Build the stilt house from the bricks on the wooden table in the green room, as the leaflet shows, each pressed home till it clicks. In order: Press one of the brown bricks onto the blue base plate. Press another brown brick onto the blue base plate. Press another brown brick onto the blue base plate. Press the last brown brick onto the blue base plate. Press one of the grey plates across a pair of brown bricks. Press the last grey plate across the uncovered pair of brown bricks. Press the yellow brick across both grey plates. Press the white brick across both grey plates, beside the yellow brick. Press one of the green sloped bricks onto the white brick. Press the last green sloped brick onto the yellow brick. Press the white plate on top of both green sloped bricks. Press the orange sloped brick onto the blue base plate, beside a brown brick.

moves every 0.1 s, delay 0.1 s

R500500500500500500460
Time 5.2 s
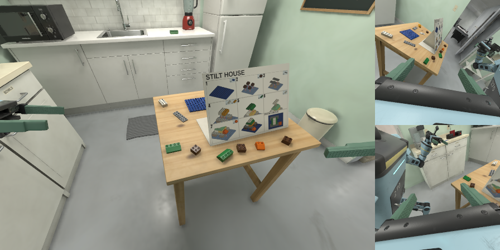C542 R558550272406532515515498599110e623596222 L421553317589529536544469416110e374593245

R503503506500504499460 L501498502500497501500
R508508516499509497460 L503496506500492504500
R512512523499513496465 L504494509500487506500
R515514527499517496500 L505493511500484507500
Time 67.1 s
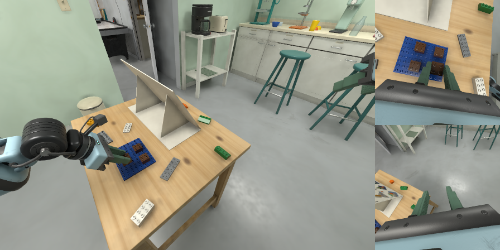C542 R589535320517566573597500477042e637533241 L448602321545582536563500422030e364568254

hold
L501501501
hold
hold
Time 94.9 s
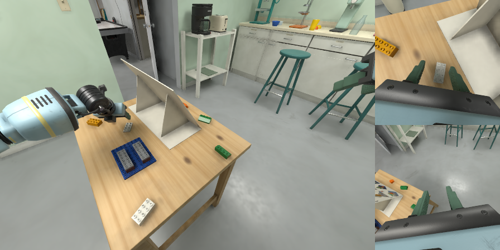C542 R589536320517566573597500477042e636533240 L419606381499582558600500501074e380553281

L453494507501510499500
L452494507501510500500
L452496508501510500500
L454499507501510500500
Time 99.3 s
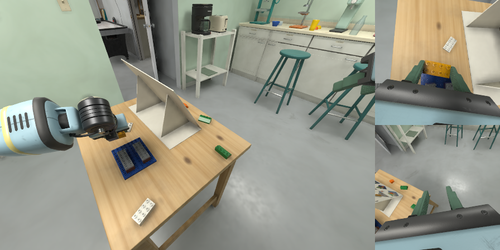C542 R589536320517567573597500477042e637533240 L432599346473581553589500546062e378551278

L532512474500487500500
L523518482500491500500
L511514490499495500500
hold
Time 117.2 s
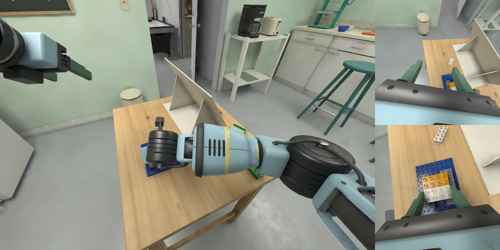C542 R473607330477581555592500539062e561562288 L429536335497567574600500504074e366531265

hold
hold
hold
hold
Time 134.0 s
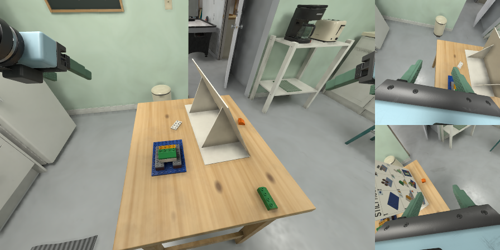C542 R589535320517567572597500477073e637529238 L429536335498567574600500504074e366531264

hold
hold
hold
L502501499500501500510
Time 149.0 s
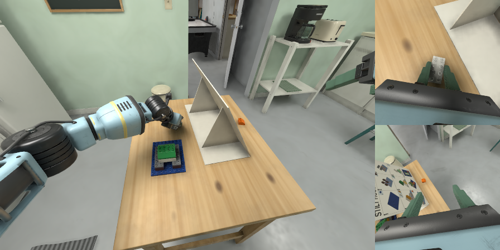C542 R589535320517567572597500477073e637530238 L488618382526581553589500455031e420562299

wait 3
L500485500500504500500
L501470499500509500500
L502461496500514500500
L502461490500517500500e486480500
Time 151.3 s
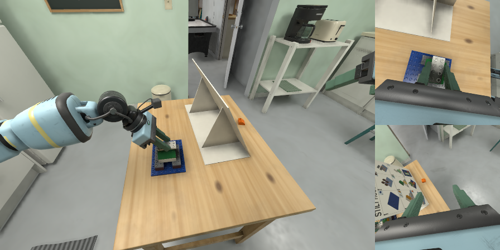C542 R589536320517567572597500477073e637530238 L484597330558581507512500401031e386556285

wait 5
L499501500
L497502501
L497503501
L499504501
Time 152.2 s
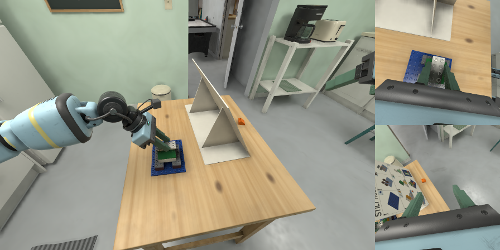C542 R589536320517567572597500477073e637530238 L483598331558581507512500401031e386556285

L500505500
L500504500
L500503500
L500504500
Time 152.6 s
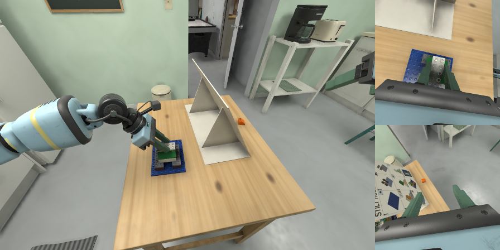C542 R589536320517567572597500477073e637530238 L483599331558581507512500401031e386557284

L500507500
L500510500
L500513500
L500516500
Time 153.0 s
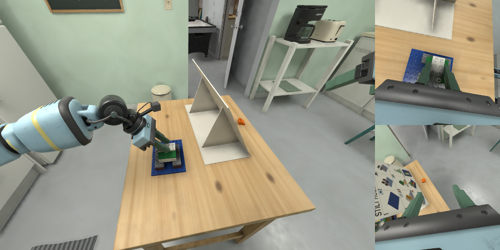C542 R589535321517567572597500477073e637530239 L483600331559580508512501401031e386558285

L500517500
L500515500
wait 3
L500508500
L500503500498500502511
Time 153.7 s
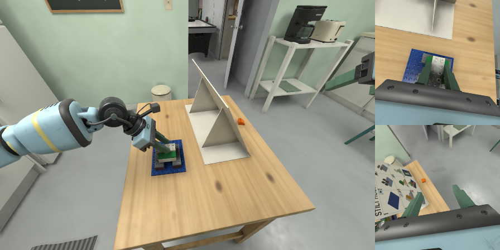C542 R589536321517567572597500477073e637530239 L483601331560580508512501401031e385559284

L500501500
hold
hold
hold
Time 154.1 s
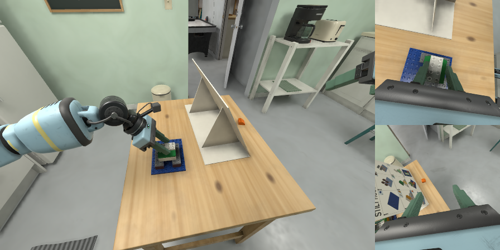C542 R589535320517567572597500477073e637530238 L483601331559581507512500401042e386558284

hold
L499487500500497500500
L498472501500494499500
L494466501501489498500e491482496
L490469502500484498500
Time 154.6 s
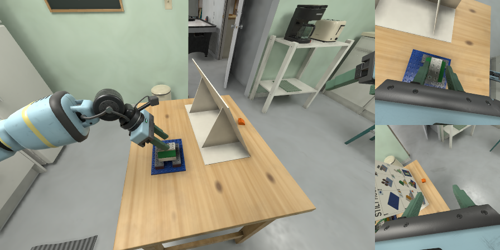C542 R589536320517567572597500477073e637530238 L482591331559580513521500402042e383553283

L486471502500483498500
L483472502501482498500
L481474502501482498500
L479475502501482498500
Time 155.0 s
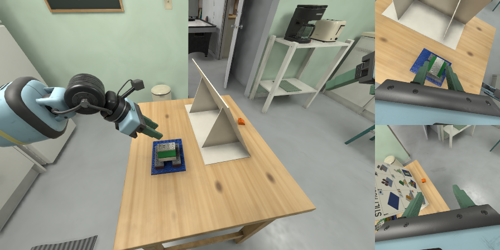C542 R589535320517567572597500477073e637530238 L476580332556578527544500410042e379549280

L478476502501483498500
L477477502502483498500
L476477502502482498500
L476477502501482499500
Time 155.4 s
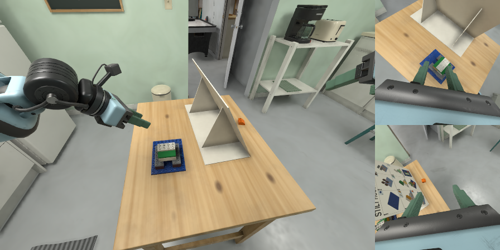C542 R589535320517567572597500477073e637530238 L465568333548575545569500427042e371544272

L476478501501483499500
L476478501502483499500
L474478502502482499500e492488489
L475477501502482499500
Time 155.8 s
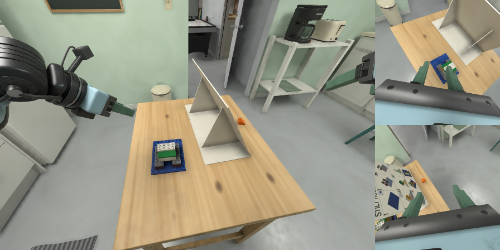C542 R589535320517567572597500477073e637530238 L454558334536573558586500448042e368539267

L475478501502482499500
L475478501502483499500
L474477501502483500500
L474478500502482500500
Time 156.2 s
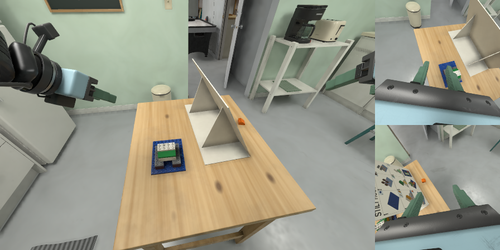C542 R589535320517567572597500477073e637530238 L442548334520570568596500473042e366536265

L474478500503482500500
L475478500503483500500
L477479500502485500500
L480482500501487500500
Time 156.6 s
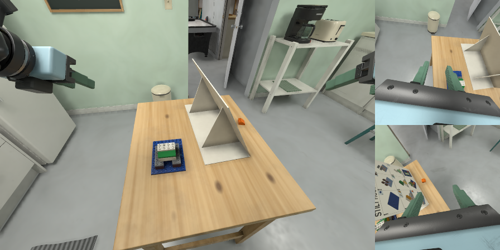C542 R589535320517567572597500477073e637530238 L431538334502567574600500498042e366533264

L488490500501492500500
hold
hold
hold
B500501503
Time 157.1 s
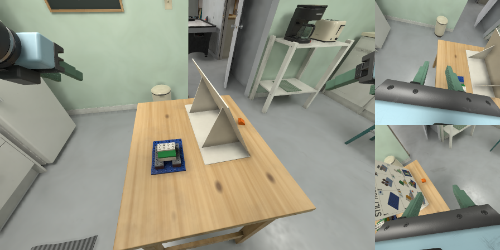C542 R589535320517567572597500477073e637530238 L428536334496567574600500505042e366532264

B500503513
B500505528
B501508543
B501511554
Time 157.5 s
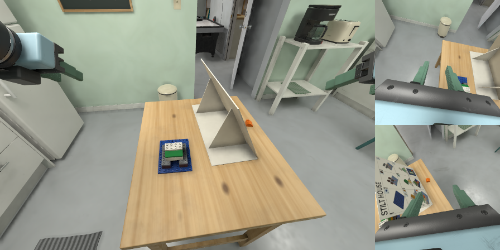C542 R589535321516567572597500478073e637530238 L428536334496567574600500505042e366532264

B500512563
B500513569
B500514572
B501514571
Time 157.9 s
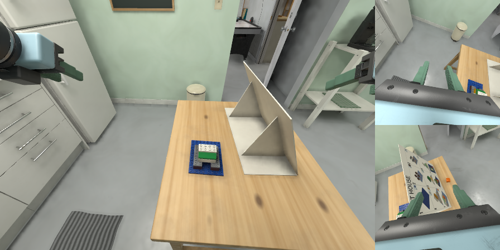C542 R589535320517567572597500477073e637530238 L428536334497567574600500505042e366532264

B501512567
B500511560
B500509550
B500507538
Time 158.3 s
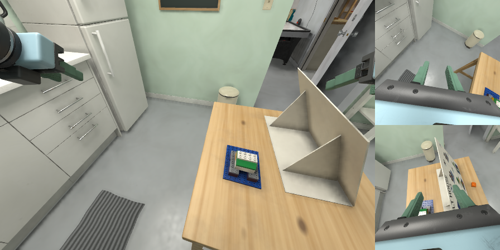C542 R589536320517567572597500477073e638529235 L428536334497567574600500505042e368532266

B500505524
B500502510
hold
hold
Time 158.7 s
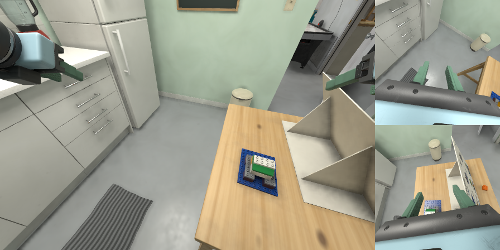C542 R589535320517567572597500477073e637529238 L428536334497567574600499505042e366532264

hold
hold
hold
hold
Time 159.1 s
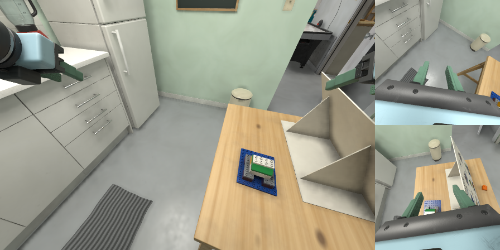C542 R589535320517567572597500477073e637530238 L428536334497567574600500505042e366532264

hold
R513500500499506500478
R527501501497511501500
R535501501496515501500
R538501500496518501500
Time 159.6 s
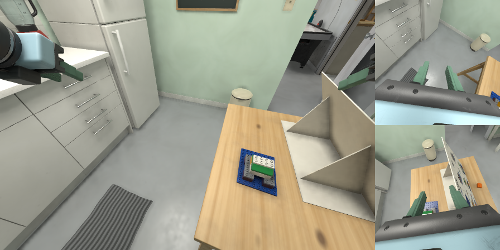C542 R597536321524569568594500467052e637530238 L428536334497567574600500505042e366532264

R538501500496518502500
R538501500496518502500
R538502500496518502500e499497501
R537504500496519503500e499497501
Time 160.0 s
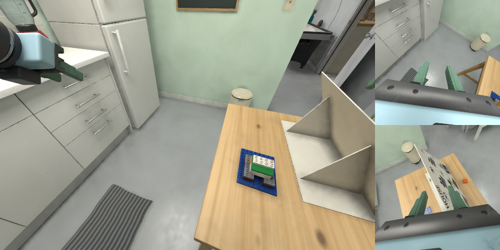C542 R616536321540575553580500440051e637530238 L428536334497567574600500505042e366532264

R537506500496519503500
R536509499496518503500
R534513499497518503500
R533517499498518503500
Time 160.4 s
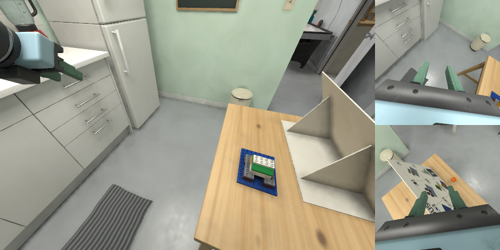C542 R632540321548580536560500420051e637530239 L428535334497567574600500505042e366532264

R530521499498518503500
R527524499497518503500
R524527499498518504500
R521529499499518504500
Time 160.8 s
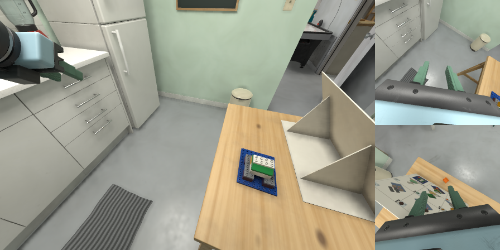C542 R644550320551584520536500407051e636533241 L428536334497567574600500505042e366532264

R518531498499519504500
R516532498499518504500e496504507
R515533499499518504500e496506506
R515532499500518504500
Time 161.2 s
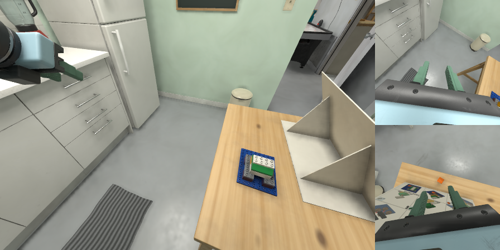C542 R652565320548587504508500400051e635536244 L428536334497567574600500505042e366532264

R515533499500518504500
R515532498500518504500
R514533498500518505500
R514533499501518505500
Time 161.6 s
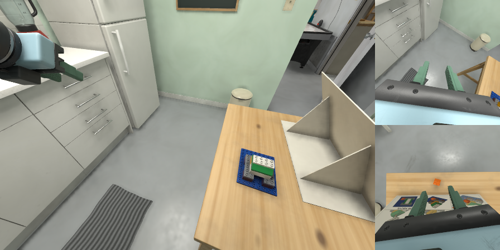C542 R658579320541591491480500402051e633541248 L428536334497567574600500505042e366532264

R514533500502518504500
R513533500502518503500
R512533499502518504500
R511533500502517504500
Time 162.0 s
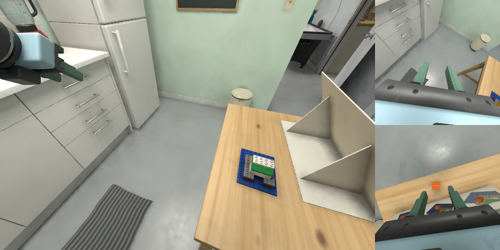C542 R664592320533593484457500410051e631545252 L428536334497567574600500505042e366532264

R508532500502515503500
R504529500502512502500
R501517500501507501500
R500505500
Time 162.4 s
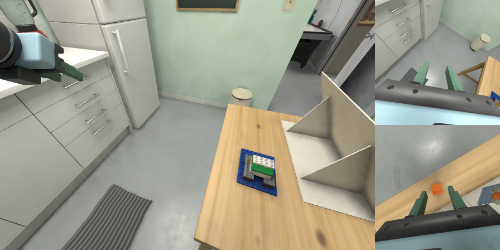C542 R667605319525595481439500421051e627550257 L428536334497567574600500505042e366532264

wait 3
R500500500
hold
hold
R502512502501498500500
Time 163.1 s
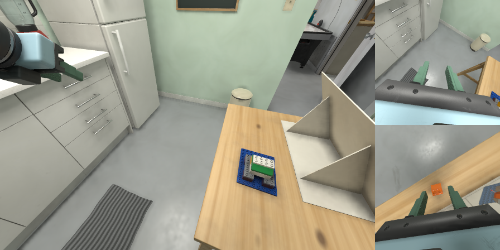C542 R667606320524595481439500421051e626551258 L428536334497567574600500505042e366532264

R503524503501496500500
R502524502500497500500
R501517501
R500509500
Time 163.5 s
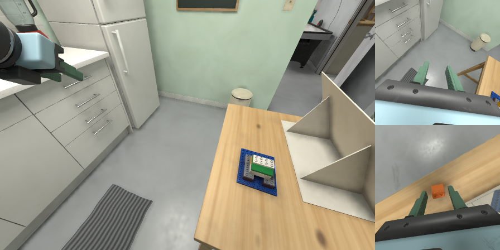C542 R668615320525595482442500419051e624555259 L428536334497567574600500505042e366532264

hold
hold
R500500500500500500469
hold
hold
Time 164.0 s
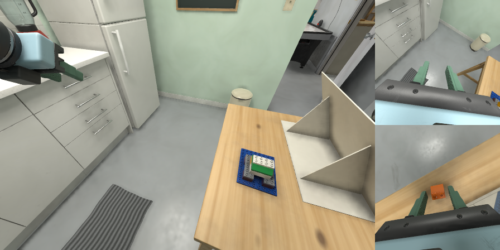C542 R668615321525595482442500419049e624555259 L428536334497567574600500505042e366532264

hold
hold
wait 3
R499484500500497500500
R498469500500494500500
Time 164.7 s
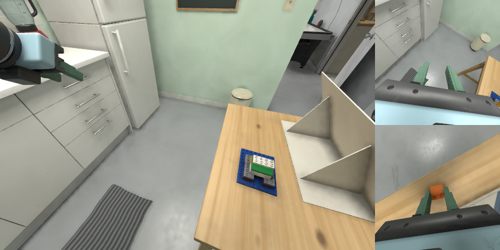C542 R667615320525595482442500418030e625554258 L428536334497567574600500505042e366532264

R495462500500489500500
R491463501500484500500
R488463501500482501500
R487464500500482501500
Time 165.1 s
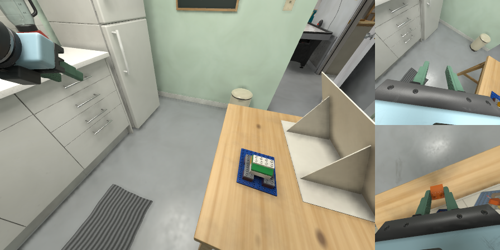C542 R665598321529595488459501409030e631547251 L428536334497567574600500505042e366532264

R486464500500482501500
R485465500500482500500e507486490
R484465501500482500500e505486492
R484465500500482501500e504487493
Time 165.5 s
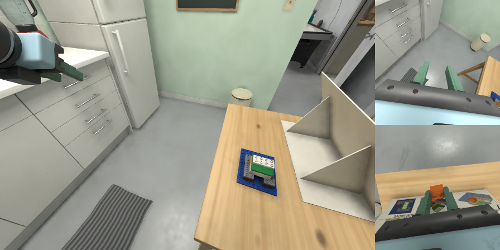C542 R658583321531595496486501401030e634542246 L428536334497567574600500505042e366532264

R484466500500482501500e503489495
R484466500500482500500e502488495 Le501500500
R483466500500482500500
R483464500500482501500
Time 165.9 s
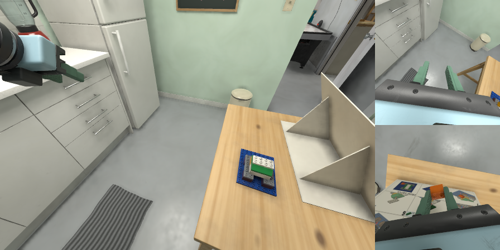C542 R652569320531595504510500401030e635538244 L428536334497567574600500505042e366532264

R482465501500482501500
R481467501500482500500
R479468500500482500500
R475470499500482501500e498485499
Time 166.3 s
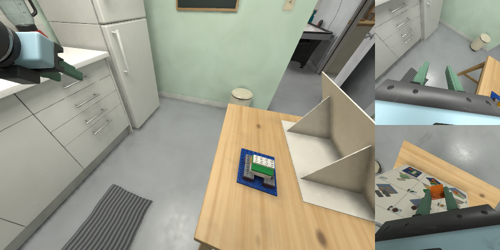C542 R643552320529595513540500408030e635532243 L428536334497567574600500505042e366531264

R472474499500482501500e498483498
R469477499500482500500e497484500
R466482498500482500500e498487498
R463487498500482501500e498491500
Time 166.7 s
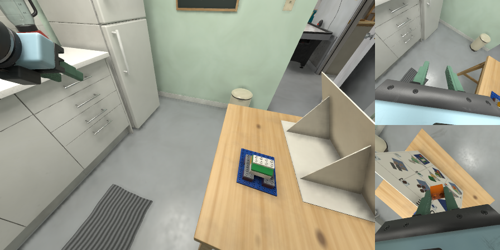C542 R630541320524595520564500423030e634525243 L428536334497567574600500505042e366531264

R461491498500482501500
R461495498500482501500
R461498497500482501500
R461499497500482500500
